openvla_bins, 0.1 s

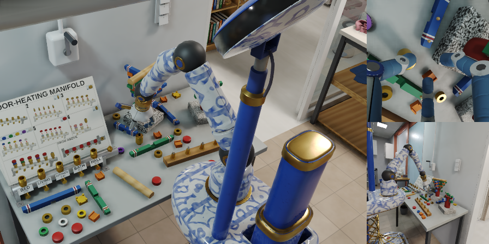R -181 8 1727, -17 47 87, 58 -66 47, 39, tips 0 -27 147, 24 14 147, -24 14 147. Base. Camera 1964, 9 -76 -64

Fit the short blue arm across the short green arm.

123 128 137 128 127 129 70 128 128 128 128 128 128 128 128 128 128 128 128
